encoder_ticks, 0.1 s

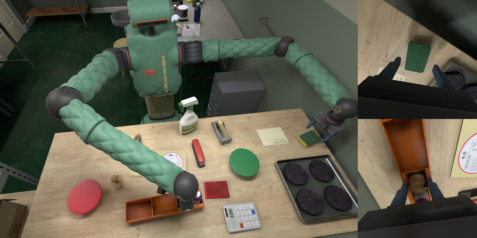R joints 113 13 -119 76 -62 75 -38, 896 41 972, 0 0 -100, -100 -2 0, 49. L joints 126 80 -123 85 -84 92 -73, 698 778 974, 0 0 -100, 97 23 0, 83. Torso joints 557. Base. Camera 1043 -2 1771, -57 9 -82, 17 99 0
3335,2199,700,2913,1342,2899,1618,49,3476,2953,650,3014,1089,3096,1220,83,557,0,0,2048

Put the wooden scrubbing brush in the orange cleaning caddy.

3336,2198,700,2912,1343,2900,1617,56,3477,2953,650,3014,1089,3097,1220,91,557,0,0,2048
